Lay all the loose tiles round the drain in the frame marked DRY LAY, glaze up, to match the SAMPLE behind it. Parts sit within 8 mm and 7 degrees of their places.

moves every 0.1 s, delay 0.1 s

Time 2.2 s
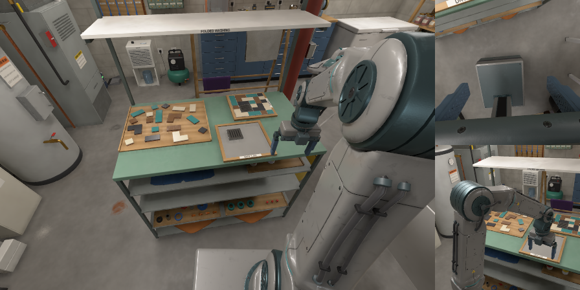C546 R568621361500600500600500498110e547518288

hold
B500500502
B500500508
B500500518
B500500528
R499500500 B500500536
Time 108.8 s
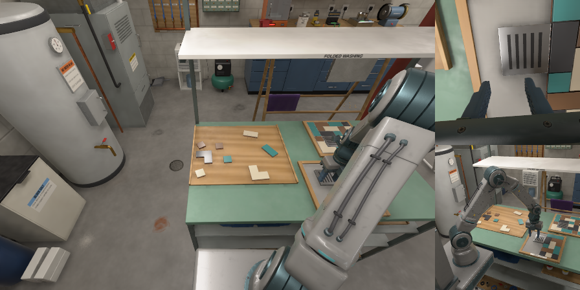C546 R616661361501600500600499503048e581538313

R451500526
R451500525
R452500525500499500500
R452500525
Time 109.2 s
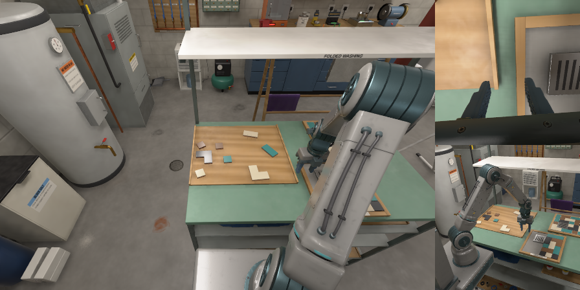C546 R595661372500600500600500505048e571537319

R452500526500499500500
R451500525500499500500
R451500525
R451499525500499500500
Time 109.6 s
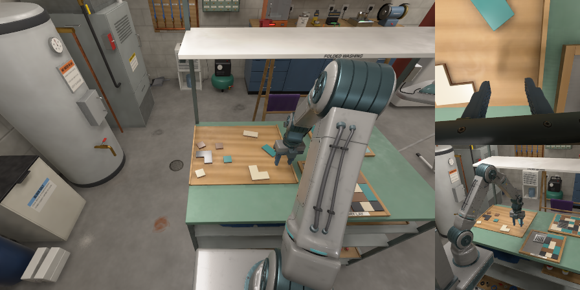C546 R575661383501600499600499507048e561538325

R451500525
R451500526500499501500
R452500526
R452500525501499500500
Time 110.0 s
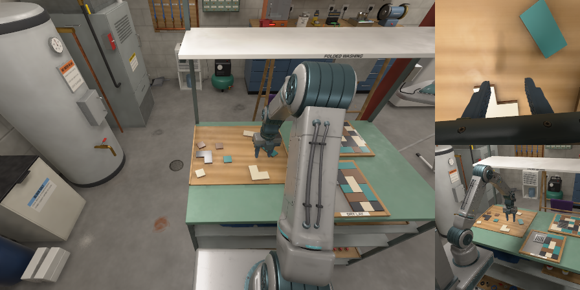C546 R555661394500600499600500508048e550541330

R451500525501498500500
R451500525
R452500525500499500500
R452500525500499500500
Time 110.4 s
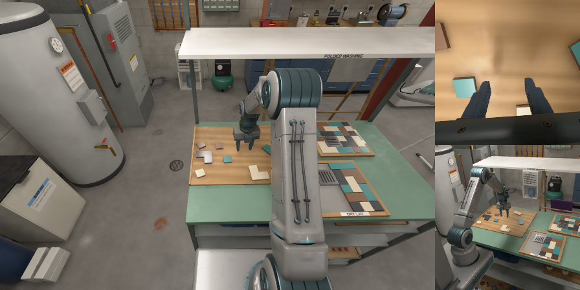C546 R534661405500600500600500510048e540546336

R453501524
R457503522500499500500
R464504519
R472504515501499501500
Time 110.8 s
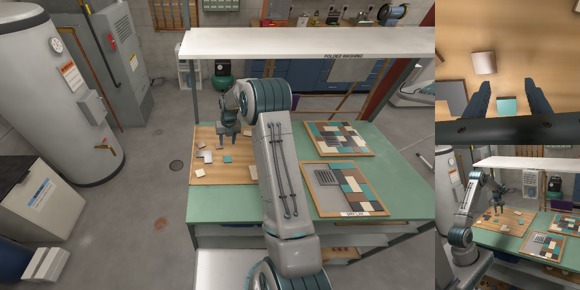C546 R516662415501600499599499511048e530554342

R481503511501499501500
R488503507
R493503503
R497502501
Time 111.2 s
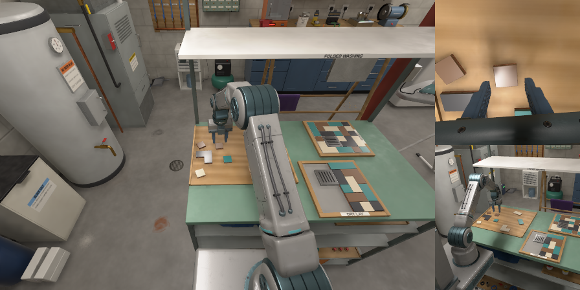C546 R508663419500600500599500512048e526560345

hold
hold
R501508500
R501515500
R501517500
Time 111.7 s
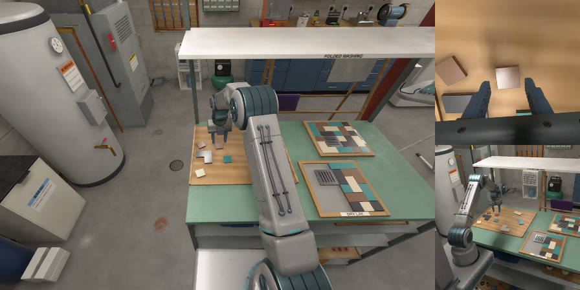C546 R508665419500600500599500512048e525561346

R501514500
R501509499
R500505500
R500502500
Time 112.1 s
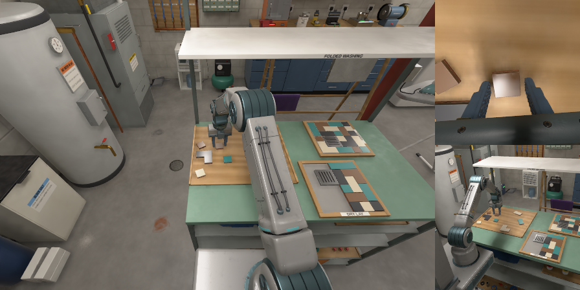C546 R508671419500600500599500512048e525564347

hold
R500500500500500500460
R500500500500500500460
R500500500500500500460
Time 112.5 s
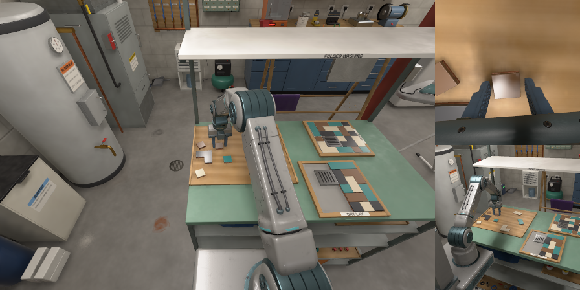C546 R508671419500600500599500512040e525564348

hold
R500499500
R500494500
R502487499
R509483497
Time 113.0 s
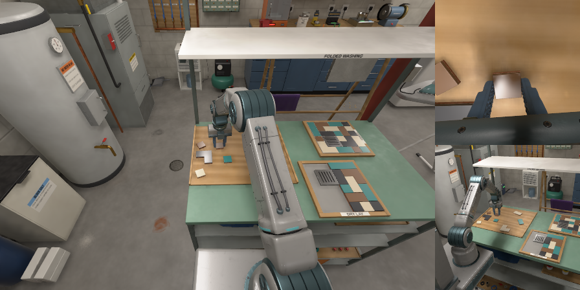C546 R508670419500600500599500512038e525564347

R519482495
R531485492500501500500
R540488489
R548492487499501500500
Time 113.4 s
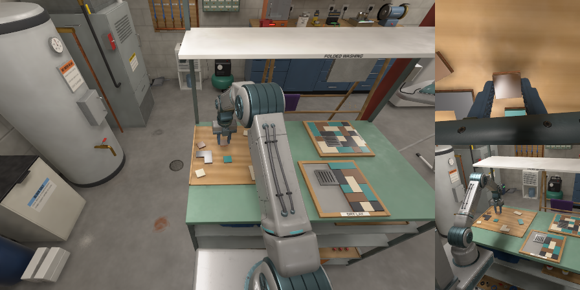C546 R515664417500600500599500512038e529558344

R553495486499501500500
R555498486500502500500
R555499485
R555500485500501499500
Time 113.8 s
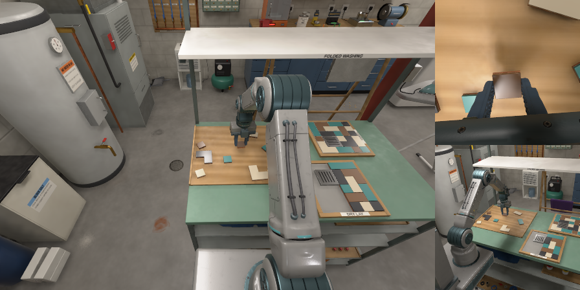C546 R537661411500600500600500510038e540551340

R555499485499501499500
R555500485499502500500
R556500486
R556500485500501500500
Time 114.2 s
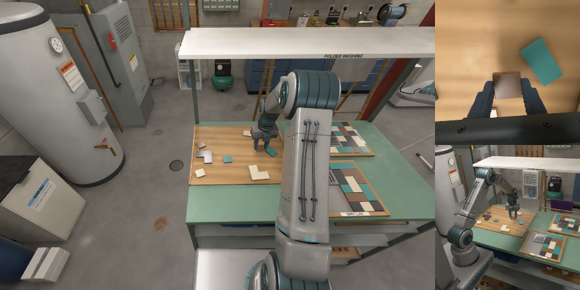C546 R560661405500600499600500508038e552548337

R555500485500501499500
R555500485500502499500
R555500485
R555500485500501500500
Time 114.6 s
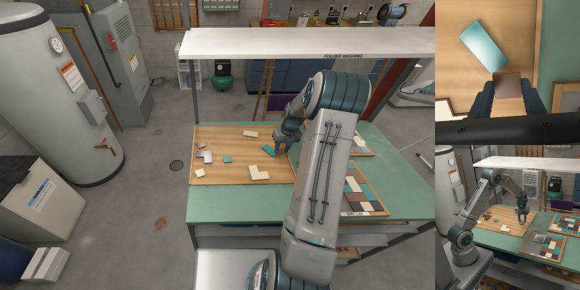C546 R583661398501600499600499506038e563547333

R555500485500501500500
R555500486500502500500
R554500486
R551501487
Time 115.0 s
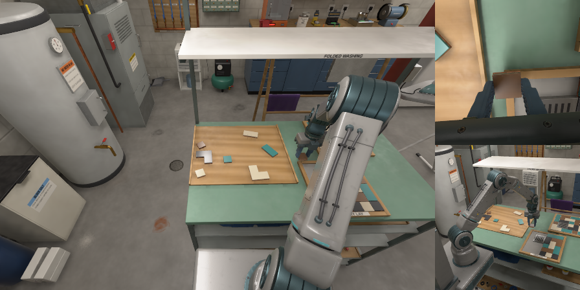C546 R606662392500600499600500504038e575549330

R545503487500501500500
R536504490
R528503493500501499500
R518504495500501499500
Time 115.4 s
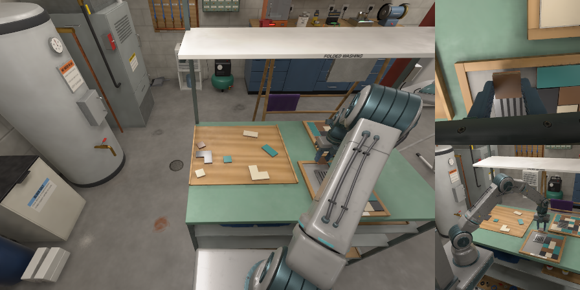C546 R625663387500600499600500503038e585553328

R511503497
R505502499
hold
hold
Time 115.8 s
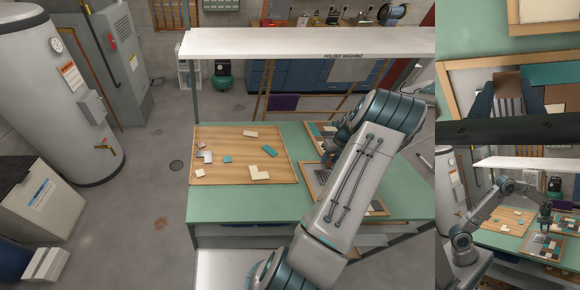C546 R631664385501600499600499502038e588554328

hold
R500506500
R500511500
R500512500
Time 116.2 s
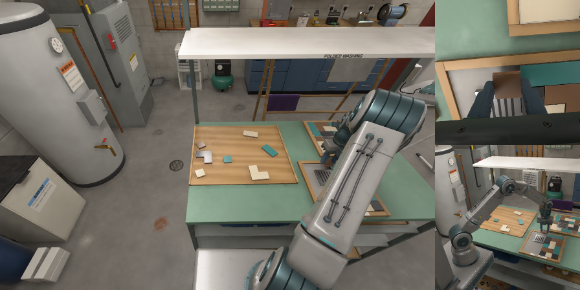C546 R631665385501600499600499502038e588555328

R500509500
R500507499
R500506500
R501504500
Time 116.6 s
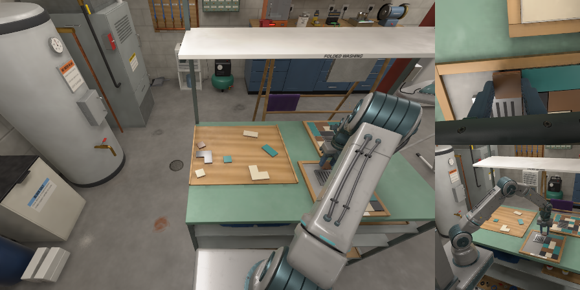C546 R631669385501600499600499502038e589557329

hold
hold
hold
R500500500500500501510
R500500500500500501506
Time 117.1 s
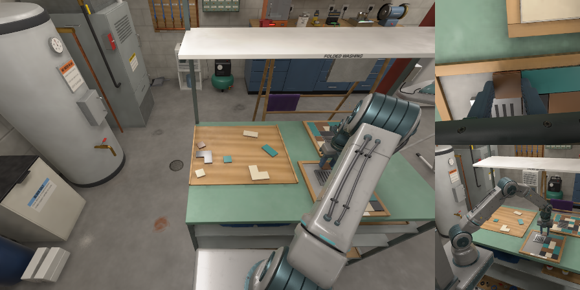C546 R631670385501600499600499502038e589558329

hold
hold
R500496500
R500491500
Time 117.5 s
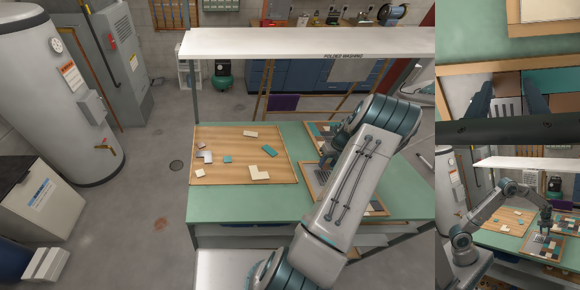C546 R631670385500600499600500502044e590558329

R495487499500500499504
R486485499500499499500
R475486498500498500500
R465488497500497500500
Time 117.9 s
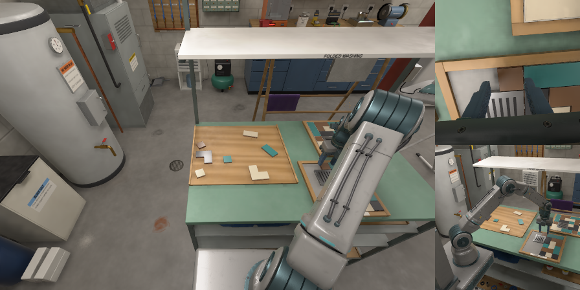C546 R628665385501600499600499502048e587554328

R456491497500497500500
R449494497500497500500
R446497496500496501500
R446499495500496501500
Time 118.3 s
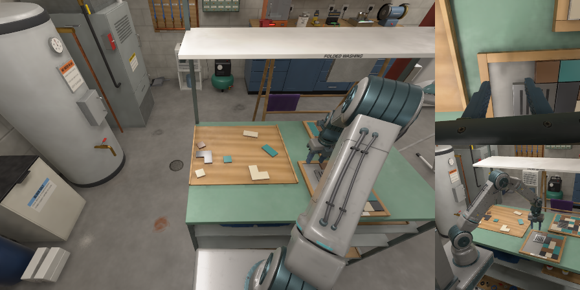C546 R611661384501600500600499507048e578546326

R446500495500496500500
R445500496500496500500
R445499496500497500500
R446499496499497500500
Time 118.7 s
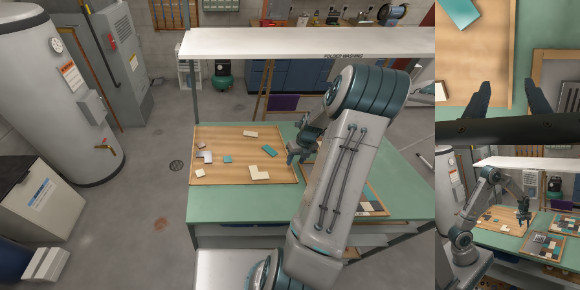C546 R588661382501600500599499512048e566540324

R445500496499496500500
R445500496500496501500
R446500495500497501500
R446500496500497500500
